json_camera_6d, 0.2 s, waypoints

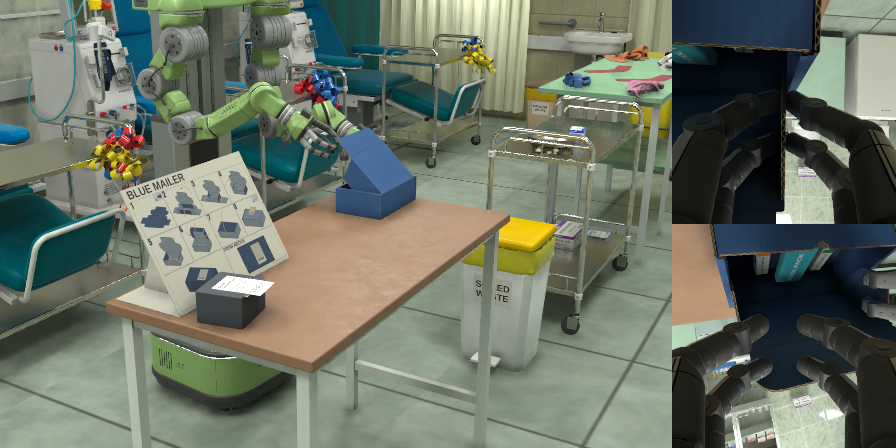R -13 -227 2572, 81 59 6, 29 -48 83, 20, tips 19 -18 146, 18 18 146, -18 18 147, -18 -18 146. L 154 -197 2705, 75 61 -25, 49 -26 83, 0, tips 18 6 146, 18 -8 147, -18 -7 146, -18 7 146. Base. Camera 794, 0 -95 -32
{"right": {"position": [-0.013, -0.227, 2.572], "rotation": [-0.512, 0.650, 0.561, 0.293, -0.482, 0.826], "gripper": 0.020, "thumb": [0.019, -0.018, 0.146], "index": [0.018, 0.018, 0.146], "middle": [-0.018, 0.018, 0.147], "ring": [-0.018, -0.018, 0.146]}, "left": {"position": [0.154, -0.197, 2.705], "rotation": [-0.447, 0.746, 0.495, 0.487, -0.261, 0.833], "gripper": 0.000, "thumb": [0.018, 0.006, 0.146], "index": [0.018, -0.008, 0.147], "middle": [-0.018, -0.007, 0.146], "ring": [-0.018, 0.007, 0.146]}, "base": [0.000, 0.000, 0.000]}

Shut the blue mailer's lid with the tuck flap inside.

{"right": {"position": [-0.009, -0.268, 2.594], "rotation": [-0.580, 0.586, 0.566, 0.105, -0.635, 0.765], "gripper": 0.020, "thumb": [0.019, -0.018, 0.146], "index": [0.018, 0.018, 0.146], "middle": [-0.018, 0.018, 0.147], "ring": [-0.018, -0.018, 0.146]}, "left": {"position": [0.154, -0.196, 2.706], "rotation": [-0.448, 0.746, 0.493, 0.486, -0.259, 0.834], "gripper": 0.000, "thumb": [0.018, -0.004, 0.141], "index": [0.018, 0.006, 0.140], "middle": [-0.018, 0.006, 0.140], "ring": [-0.018, -0.001, 0.142]}, "base": [0.000, 0.000, 0.000]}
